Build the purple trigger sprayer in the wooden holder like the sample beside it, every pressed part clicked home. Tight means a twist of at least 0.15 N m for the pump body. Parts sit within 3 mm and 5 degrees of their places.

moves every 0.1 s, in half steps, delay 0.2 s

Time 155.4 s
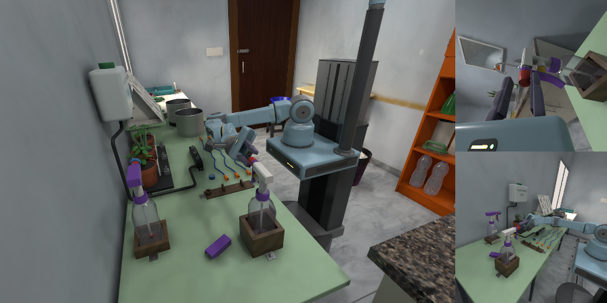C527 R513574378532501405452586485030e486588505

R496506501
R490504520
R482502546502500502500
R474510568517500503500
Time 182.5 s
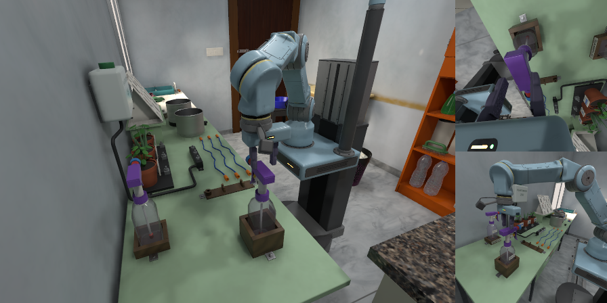C527 R516563360501600499405501470039e551507435

R500454500
R500480500
hold
hold
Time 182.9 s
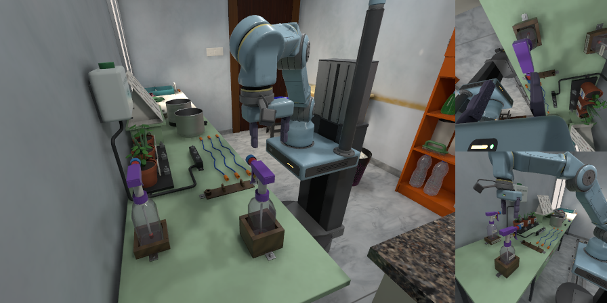C527 R516552360501600499405501470072e552508434

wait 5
R502500498
hold
hold
hold
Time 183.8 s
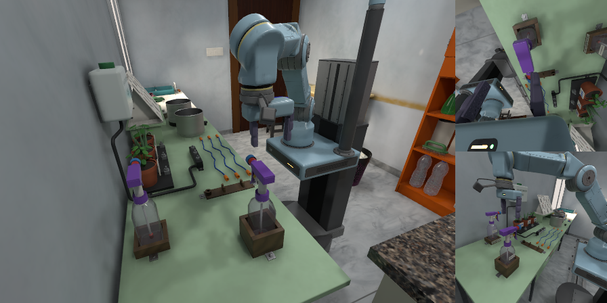C527 R516553360501600499405501470072e552508434

hold
hold
hold
hold
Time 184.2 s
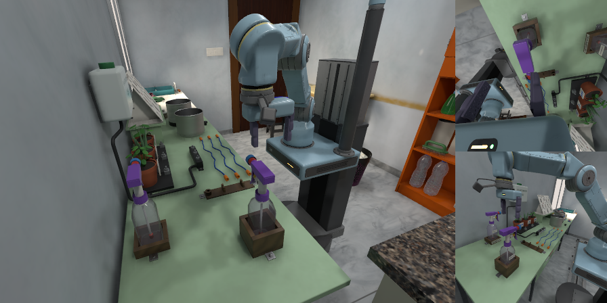C527 R516553360501600499405501470072e552508434

hold
hold
hold
hold
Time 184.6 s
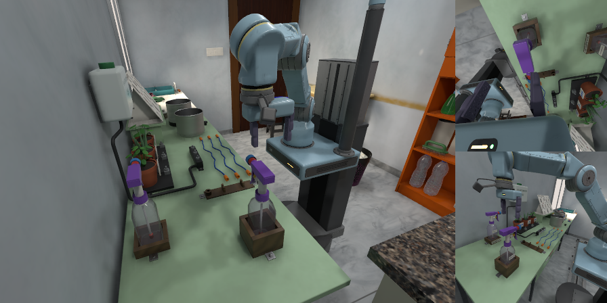C527 R516553360501600499405501470072e552508434

done
